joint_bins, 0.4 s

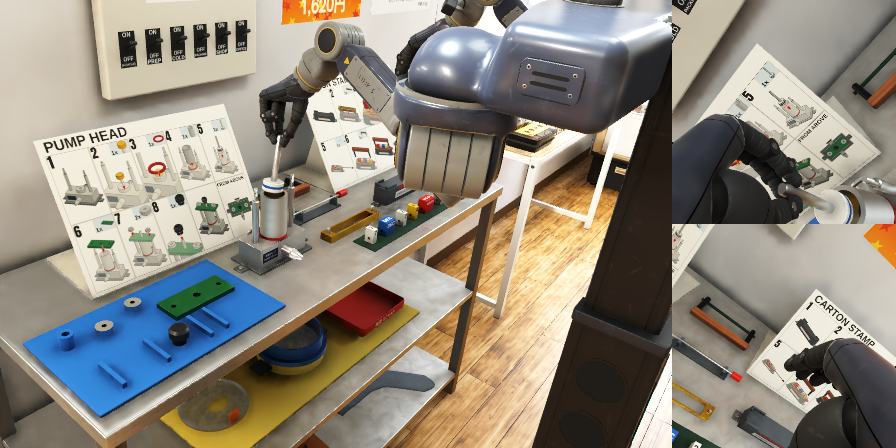R joints 75 78 -51 109 73 -96 22, 446 -353 351, 0 0 -100, 100 0 0, 96, tips 15 -12 123, 21 106 124, 4 106 125, -13 107 122, -28 104 102. L joints -63 67 49 73 -62 -79 -2, 570 -52 255, 4 19 -98, -100 10 -2, 3, tips 15 -39 124, 23 -57 126, 6 -56 125, -10 -42 56, -22 -42 51. Torso joints 626. Base. Camera -182 752 643, 53 -71 -46, -78 -63 7

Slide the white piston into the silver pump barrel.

128 128 128 128 128 128 128 255 128 128 128 128 128 128 128 128 128 128 128 128 128 128 128 128 126 128 127 129 130 130 0 128 128 128 128 128 128 128 128 128 128 128 128 128 128 128 128 128 128 128
